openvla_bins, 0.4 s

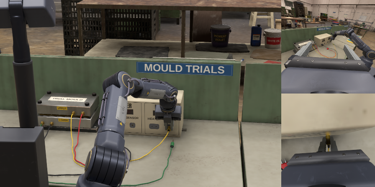R 127 151 2094, 8 71 70, 99 4 -15, 13. L -614 -68 1666, 86 -12 50, 51 25 -82, 110. Base. Camera 921, -1 -94 -34

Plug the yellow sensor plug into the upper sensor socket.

128 128 128 128 128 129 70 128 128 127 128 128 128 255 128 128 128
